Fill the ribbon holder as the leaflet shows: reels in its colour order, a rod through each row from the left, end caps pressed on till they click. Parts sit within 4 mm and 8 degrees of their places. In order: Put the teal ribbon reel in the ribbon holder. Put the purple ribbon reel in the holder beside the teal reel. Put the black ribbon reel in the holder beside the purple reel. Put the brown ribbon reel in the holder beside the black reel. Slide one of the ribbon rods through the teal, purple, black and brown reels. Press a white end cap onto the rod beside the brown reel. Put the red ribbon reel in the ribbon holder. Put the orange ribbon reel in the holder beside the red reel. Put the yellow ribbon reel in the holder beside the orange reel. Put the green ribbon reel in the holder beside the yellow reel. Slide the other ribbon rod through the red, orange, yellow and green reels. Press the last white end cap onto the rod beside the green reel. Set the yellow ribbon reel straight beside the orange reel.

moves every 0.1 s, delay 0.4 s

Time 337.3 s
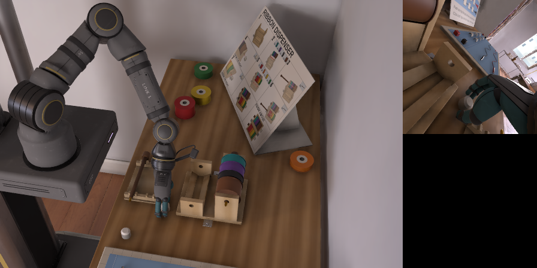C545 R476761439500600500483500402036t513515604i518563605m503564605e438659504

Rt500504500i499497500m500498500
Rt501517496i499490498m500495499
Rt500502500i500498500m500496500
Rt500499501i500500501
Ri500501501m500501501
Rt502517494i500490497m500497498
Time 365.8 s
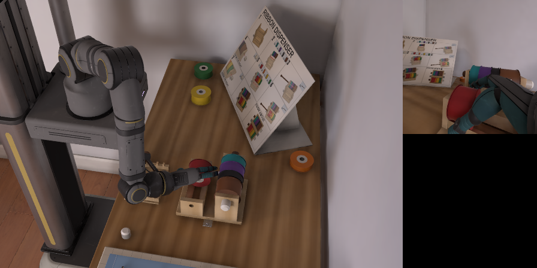C545 R498750461534565568593466485081t512491604i518588605m504588605e456658457

R500469501499500500500
R498457507496498502500
R494453513492495505500
R491456518488492507500
R491461521485491508500
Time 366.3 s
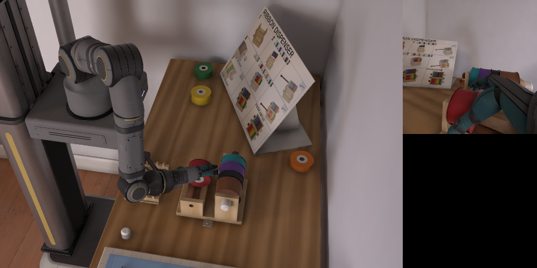C545 R498747461535565568593466485081t512491604i518588605m504588605e455656458

R498465521483490509500
R507465520482490509500
R519465516482489508500
R530465512482490507500
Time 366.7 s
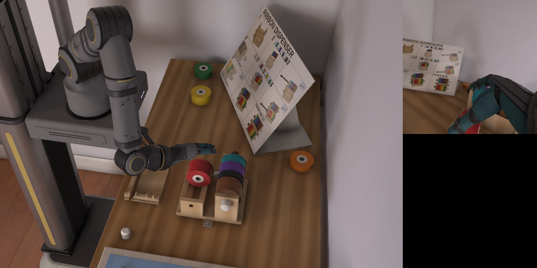C545 R495731465526574562595471494081t512491604i518588605m504588605e450639469

R542466508482490506500
R550466506481491505500
R553470506481490505500
R551475506481491504500
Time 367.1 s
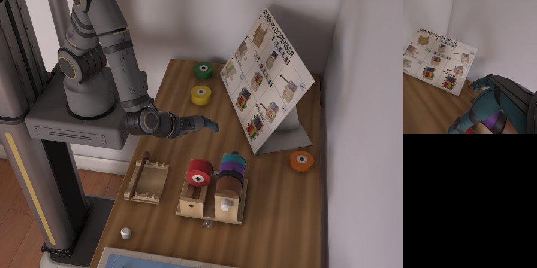C545 R498719472510589545598482512081t512491604i518588605m504588605e440626486

R548484505481491503500
R545492505481491502500
R542502504481490502500
R539510503480490501500
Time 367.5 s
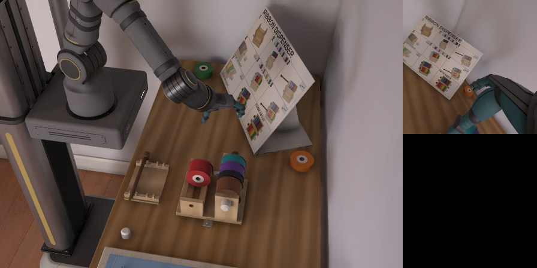C545 R516707474499597523596494528081t512491604i518588605m504588605e438624494

R537518502480490500500
R537522500480490499500
R539524496481490498500
R541526491481490497500
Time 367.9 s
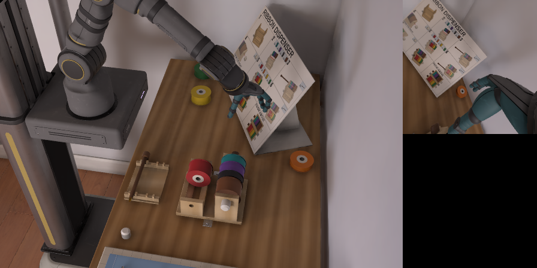C545 R532705475494600499592506539081t512491604i518588605m504588605e446626495

R543527487481489495500
R545529484482489494500
R544530484483488492500
R541532486485487491500
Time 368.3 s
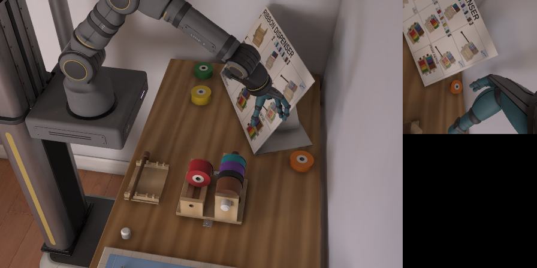C545 R546713474497596473586516548081t512491604i518588605m504588605e457632497

R533533493488485489500
R525534501492483488500
R515533509496482488500
R507531515499482488500
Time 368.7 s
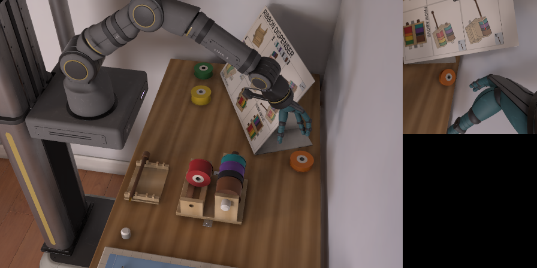C545 R563723468509588453580522556081t512491604i518588605m504588605e470644496

R502530519501481488500
R500529521503481488500
R500528522503481488500
R500526521503482488500
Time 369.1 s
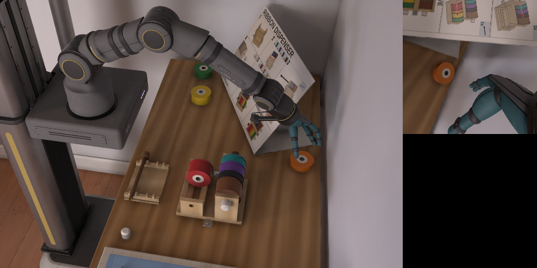C545 R573735469532580449569517570081t512491604i518588605m504588605e475653489

R500521518503484490500
R500516513502488492500
R500509507502493495500
R500504503501497498500
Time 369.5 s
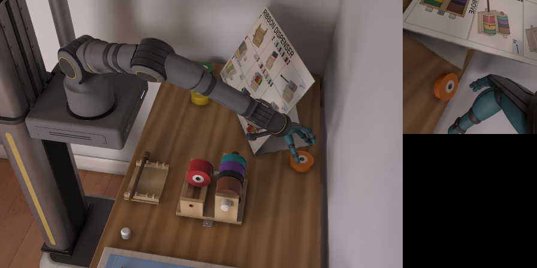C545 R574746478553575461553506585081t512491604i518588605m504588605e472663472

hold
hold
hold
hold
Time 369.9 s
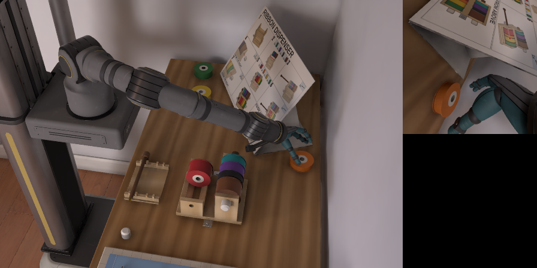C545 R575751482565571471541500591081t512491604i518588605m504588605e469676462

hold
R499500500
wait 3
R499509499
R499519498
R499525498
R500522499
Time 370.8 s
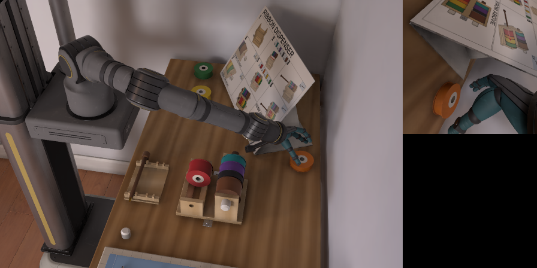C545 R574752483565571471541500591081t512491604i518588605m504588605e469677462

R500514500
hold
hold
hold
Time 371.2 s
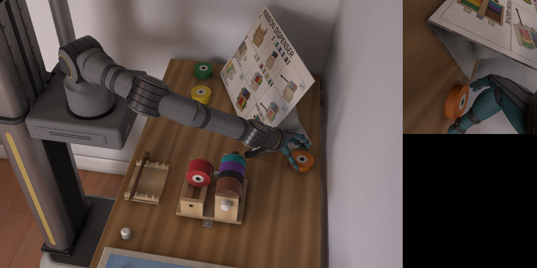C545 R574758482565571471541500591081t512491604i518588605m504588605e469682461

Rt500503501i500496501m499497500
Rt500508501i500490501m499492500
Rt500512501i500487501m500488500
Rt500511500i500489500m500488500
Rt500504500i500502500m500495500
Rt500506501i500497500m500499500
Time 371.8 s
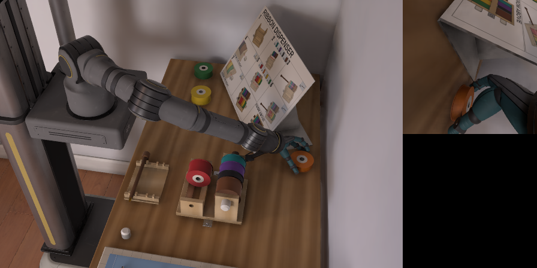C545 R574761482565571471541500591081t513492604i518587605m504587605e469685461

Rt501525500i499485500m500494499
Rt502541495i499473498m500486499
R500497500t503546491i499471497m500484498
R499484499501500500500t503546490i499470496m501483497
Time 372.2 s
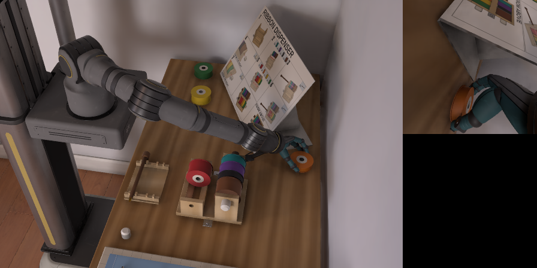C545 R574761482565571471541500591066t513499604i518578606m503577605e469685461

R497467496503501501500t503545490
R493452491508504503500e490457497
R489444486514507505500e485452497
R486440482517509505500e481452497
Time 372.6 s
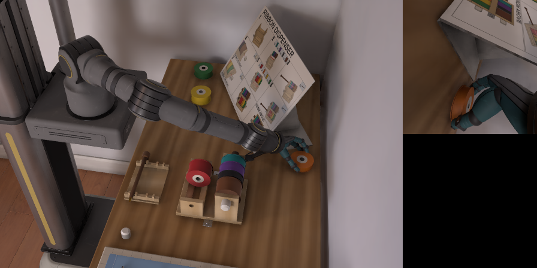C545 R574761482565571471541500591063t513502605i518577606m503577605e469685461

R484439481519509506500
R484438481519509506500
R484439481519509506500
R484440481519509506500
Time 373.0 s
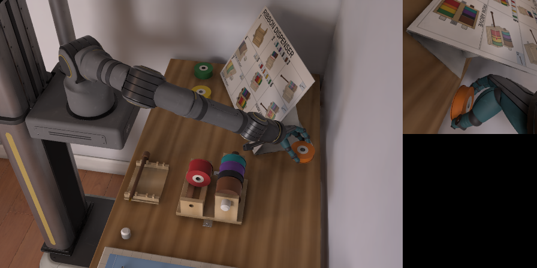C545 R572746480561575475545493589062t513502605i518577606m503577605e466672460

R483442481520509506500
R481448481520509506500
R479455481520509507500
R476465482519509507500
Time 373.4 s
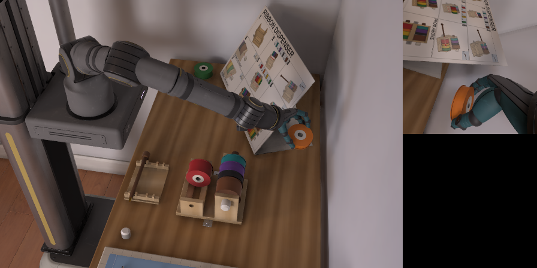C545 R566724473553584487556477580062t513502605i518577606m503577605e458655460

R473473483519509506500
R469483485519510506500
R467491485520509506500
R464501486519509506500
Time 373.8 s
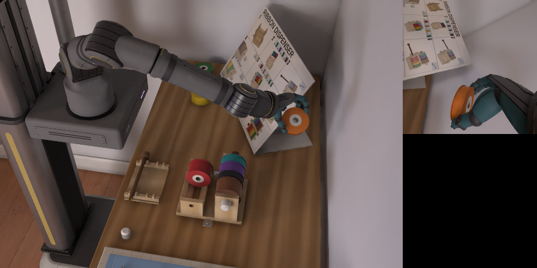C545 R559704467546589503567464565062t513502605i518577606m503577605e449645462

R461509486519509506500
R458519488519509507500
R455527488520509507500
R453534489519509507500
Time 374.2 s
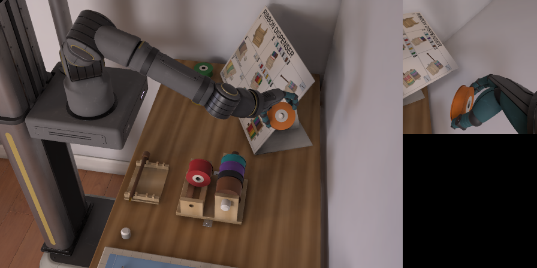C545 R547697462540590520577456546062t513502605i518577606m503577605e441640462

R452538489519509506500
R451540490519509506500e478510488
R451541490519509506500
R451541490519509507500t501545490
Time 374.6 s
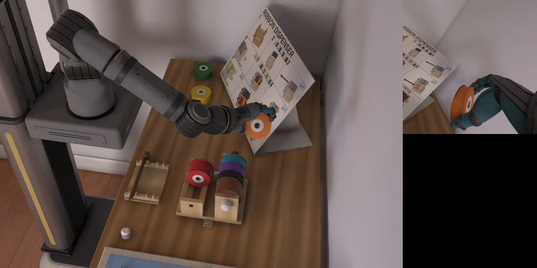C545 R532702457536586537585454525062t513502605i518576606m503577605e431639460

R453540491518508507500
R460534492515507506500
R469526494512505504500
R482514497507503503500
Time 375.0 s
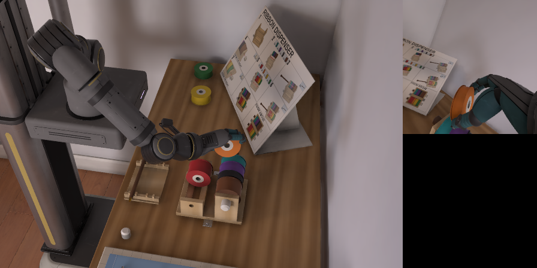C545 R514716454536577553590457503062t513502605i518576606m503577605e422643455

R493506499
Rt505545490
hold
hold
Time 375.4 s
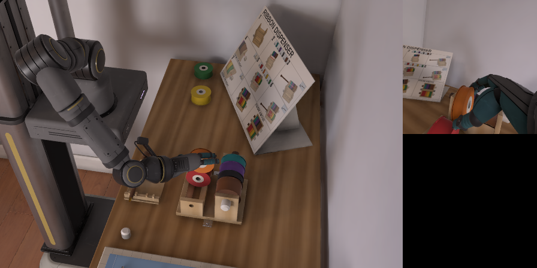C545 R498729451536568564592464486062t511502605i518576606m503577605e415649450

hold
hold
R502500499
hold
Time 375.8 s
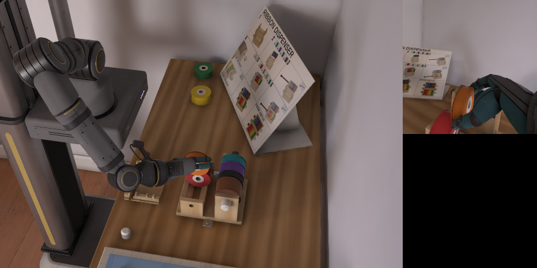C545 R496730451536567565593466484062t511502605i518576606m503577605e415650450

hold
hold
R500506501503500499500
R500514502505500499500t505545490m500483498
R500525502505500499500
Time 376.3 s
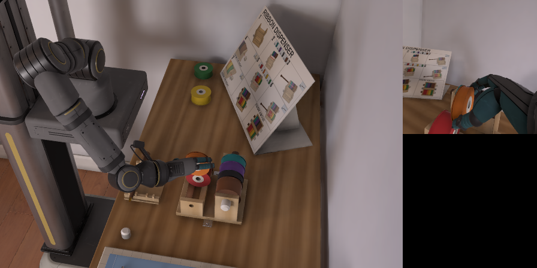C545 R497731451536567565593466484062t511502605i518576606m503577605e415650450

R501531502
R500534501
R501533501
R501528501
R501522501
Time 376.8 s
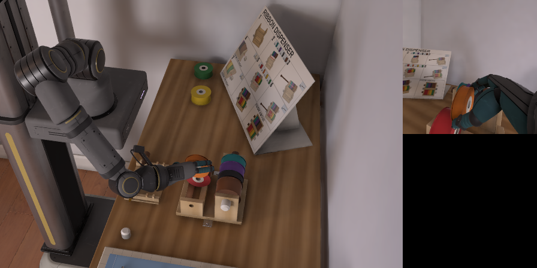C545 R497735451536563568592466483062t512502605i518576606m503577605e415655447

R500513501
hold
hold
hold
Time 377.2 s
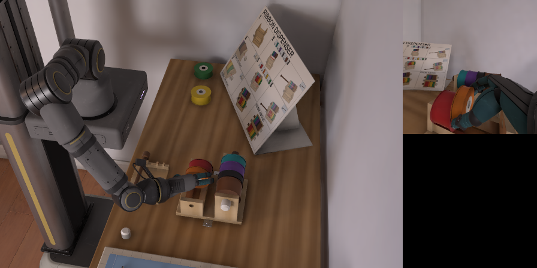C545 R497747452537562569592465482062t513502605i518576606m503577605e417665443

Rt502535495i499477498m501487498
Rt501512500i500492500m500496500
Rt500499500i500501500m500501500
Rt500499500
Rt500499500i500502500m500502500
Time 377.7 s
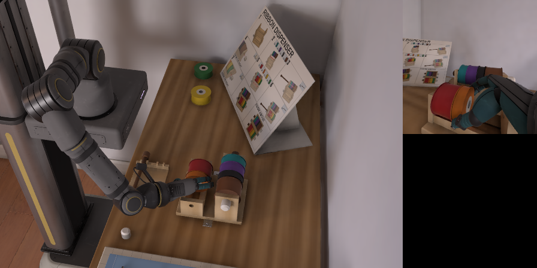C545 R497750452537563569592466482062t513502605i517577606m503577605e417667442

Rt500499501i500502500m500503500
Rt500496500i500507500m500507500
Rt500493499i500508499m500509500
Rt500495499i500506499m501507500
Rt500497499
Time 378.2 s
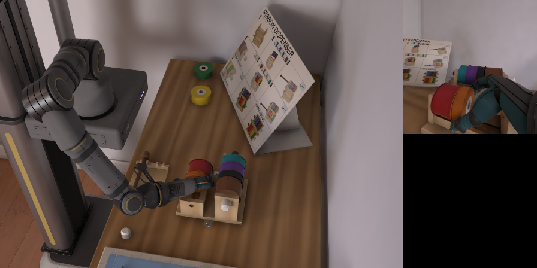C545 R497750452537563569592466482068t513498605i518578605m503578605e417667442

hold
Rt500499500
hold
hold
